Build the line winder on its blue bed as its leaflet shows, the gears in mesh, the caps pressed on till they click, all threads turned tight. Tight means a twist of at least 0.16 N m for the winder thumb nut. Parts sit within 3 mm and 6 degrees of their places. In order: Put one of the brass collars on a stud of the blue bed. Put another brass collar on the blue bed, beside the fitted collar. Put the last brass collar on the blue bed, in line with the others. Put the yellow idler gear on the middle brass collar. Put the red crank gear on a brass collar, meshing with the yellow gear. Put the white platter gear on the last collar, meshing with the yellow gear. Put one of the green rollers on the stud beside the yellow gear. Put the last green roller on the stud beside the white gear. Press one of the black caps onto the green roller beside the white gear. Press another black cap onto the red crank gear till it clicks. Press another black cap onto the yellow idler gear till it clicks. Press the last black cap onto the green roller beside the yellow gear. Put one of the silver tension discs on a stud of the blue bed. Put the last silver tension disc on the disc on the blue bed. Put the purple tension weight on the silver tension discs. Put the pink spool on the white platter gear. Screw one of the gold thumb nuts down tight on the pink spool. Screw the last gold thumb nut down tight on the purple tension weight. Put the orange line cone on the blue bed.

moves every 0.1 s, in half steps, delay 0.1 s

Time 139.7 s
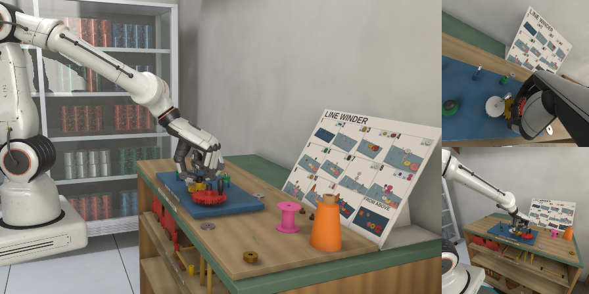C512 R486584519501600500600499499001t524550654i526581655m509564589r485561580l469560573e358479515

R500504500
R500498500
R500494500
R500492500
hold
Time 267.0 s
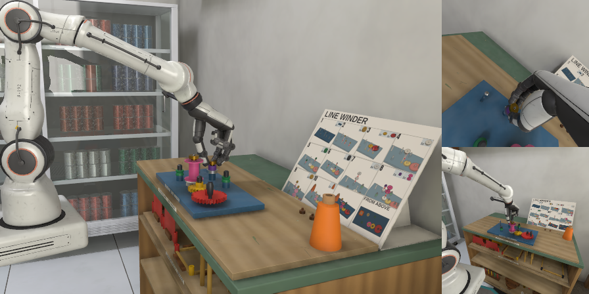C512 R493575555499600500592501540018t518547676i534584677m508589678r486558580l469559573e370478515

R501498498498540499500t507525491i497490496m500483493r500502499l500501499
R501498498498542499500t507528490i497488496m499481492r499502499
R501498498498542499500t507529490
R501498496498534499500t508529490
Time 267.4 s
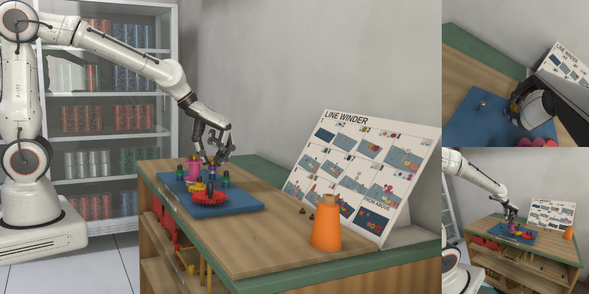C512 R493575556499600501599500515018t518547676i535583677m509589678r486561579l469560572e369478515

R500498496498518499500
Rt509529490
hold
hold
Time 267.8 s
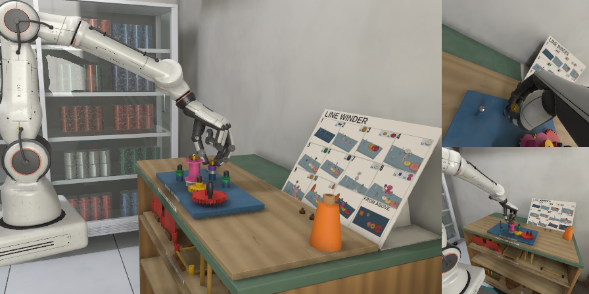C512 R494575556500600500600500504018t518547676i535583677m509589678r485561579l469560572e369478515

R500498496500522500500
R499498497500544500500t510529490m499480491
R500498500500550500500
R499498497499532502500
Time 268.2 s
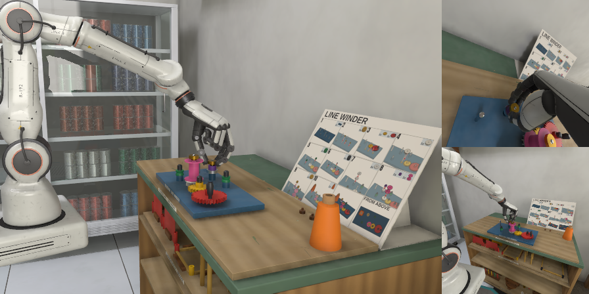C512 R494575557501600501598499481016t522548676i534582677m508590679r485561579l469560572e371478516

R498498495497512501500
hold
Rt502527490i497492497m499479490
Rt501519494i498494498m500485494
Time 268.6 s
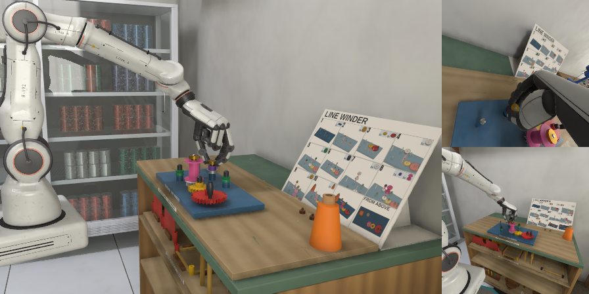C512 R494575557501600500597499477016t524548676i534581677m508590679r485561579l469560572e372478517

Rt500506498i500498499m500495498
Rt500499500i501500500m500501500
Rt500499500i500501500
Rt500499500i499501500m500501500
Rt500498500i499502500m500502500
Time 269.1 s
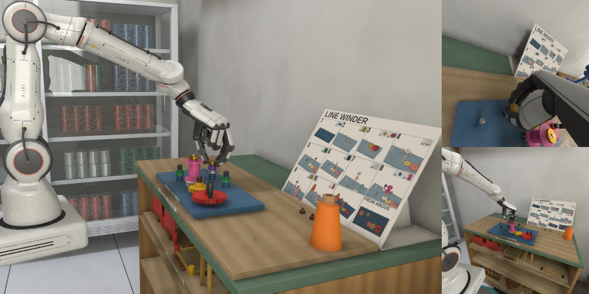C512 R494575556501600500597499476021t524546676i535584677m508592679r485561579l469560572e372478517

Rt499494500i500507500m500506500r500499502l500499502
Rt498491500i500511500m500506499r500498506l501498505
R498500499t498494500i499512500m500502499r500498505l502496506
Rt498497500i499505500r500498509l501499505
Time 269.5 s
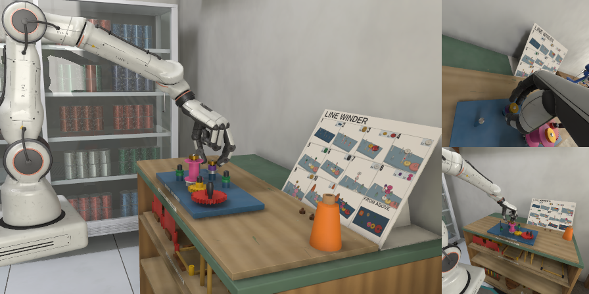C512 R494575556500600500597499476038t523537676i534596677m508597678r486559584l469557577e371478517

R500496500l500500505
R500480500r500499506l500500504
R502464494i500499501r500500503
R511454477r500500502l501500502
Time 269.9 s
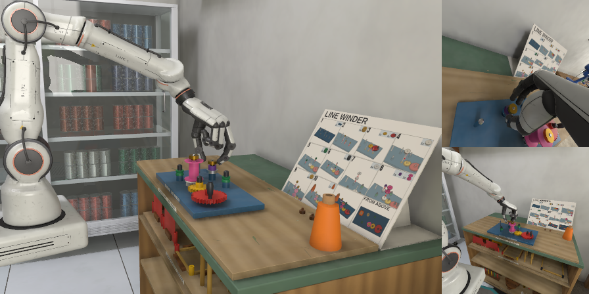C512 R494571556501600500597499476038t522537676i533597678m508597678r486557592l469556582e370478516

R525454454500498500500l501500502
R540458432r500500501l501499502
R550462417500498500500
R553470409500496500500
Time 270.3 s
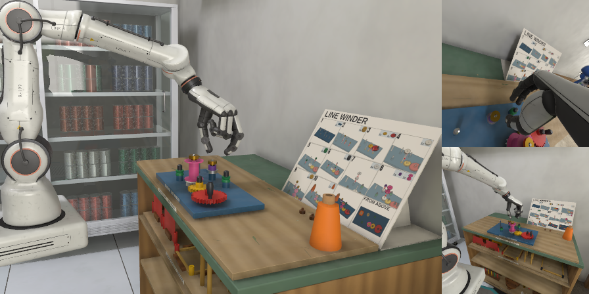C512 R502562542500600500597500477038t522537676i533596678m508596678r486557594l470556584e371478516

R555474406500496500500
R555476406
R555480406499498497500
R555482406499496497500
